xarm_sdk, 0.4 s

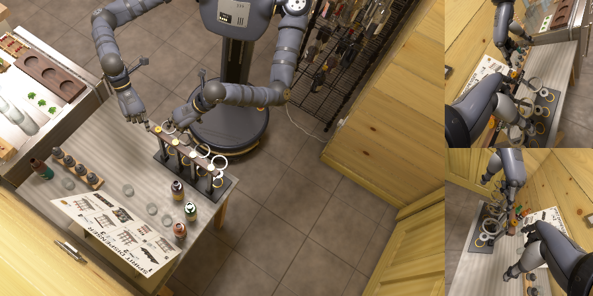R 595 -215 297, 1 1 -100, 68 73 1, 72, tips 15 -12 123, 15 106 124, 6 43 74, -10 40 66, -21 39 60. L 578 -56 296, 0 1 -100, -48 88 0, 72, tips 15 12 123, 15 -106 123, 6 -44 74, -10 -40 66, -21 -39 60. Base. Camera 1161 194 1463, -41 -7 -91, -26 96 4
right.set_servo_cartesian([594.9, -215.4, 297.2, 179.5, 0.0, 136.8])
right.set_gripper_position(637)
right.move_thumb(15.4, -12.3, 123.0)
right.move_index(15.0, 105.6, 123.7)
right.move_middle(5.9, 43.5, 74.4)
right.move_ring(-9.6, 40.3, 66.1)
right.move_little(-21.1, 38.8, 59.9)
left.set_servo_cartesian([577.6, -55.7, 296.0, 179.8, 0.2, -151.2])
left.set_gripper_position(639)
left.move_thumb(15.0, 12.3, 123.0)
left.move_index(15.4, -105.9, 123.4)
left.move_middle(6.3, -43.7, 74.2)
left.move_ring(-10.0, -40.0, 66.3)
left.move_little(-21.0, -38.7, 60.0)
base.move(0.0, 0.0, 0.0)

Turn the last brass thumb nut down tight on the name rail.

right.set_servo_cartesian([594.6, -215.5, 287.4, 180.0, 0.2, 136.8])
right.move_thumb(15.3, -12.4, 123.3)
right.move_index(15.1, 105.6, 123.8)
right.move_middle(5.8, 43.7, 73.8)
right.move_ring(-9.7, 40.3, 66.2)
right.move_little(-21.6, 38.9, 59.3)
left.set_servo_cartesian([577.9, -55.9, 287.8, 180.0, 0.1, -151.3])
left.set_gripper_position(636)
left.move_thumb(15.0, 12.0, 123.1)
left.move_index(15.4, -105.9, 123.5)
left.move_middle(6.3, -43.8, 75.0)
left.move_ring(-10.1, -40.0, 66.2)
left.move_little(-21.0, -38.5, 60.3)
